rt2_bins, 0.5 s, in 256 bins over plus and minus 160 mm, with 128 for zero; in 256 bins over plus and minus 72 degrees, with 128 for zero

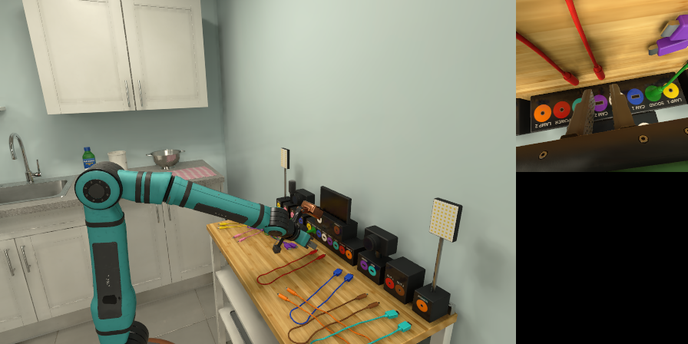R 716 -258 905, 75 -6 -65, 9 100 0, 22. Camera -49 -911 1482, 60 76 -27, 78 -62 -3

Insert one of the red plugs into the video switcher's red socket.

0 133 128 112 128 129 128 205
